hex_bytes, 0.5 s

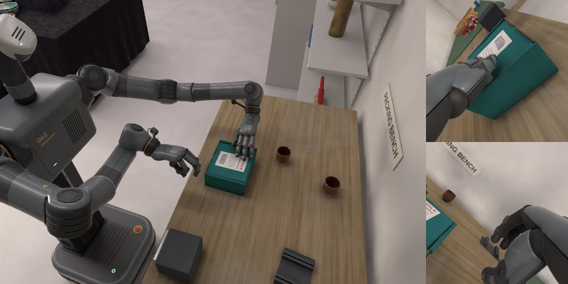R -83 782 611, 47 83 -29, 81 -54 -23, 40, tips 17 19 123, 26 75 125, 6 75 124, -13 40 66. L 138 893 836, 11 98 -15, 28 12 95, 31, tips 57 -103 74, 34 -145 94, 6 -156 98, -22 -144 97. Base. Camera 941, 0 72 69, 100 0 0

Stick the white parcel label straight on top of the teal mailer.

80080080080080080094D8008008008008008008008008008008008007E980B6DE800800800BBD800800800801812828800827823800800800800800800
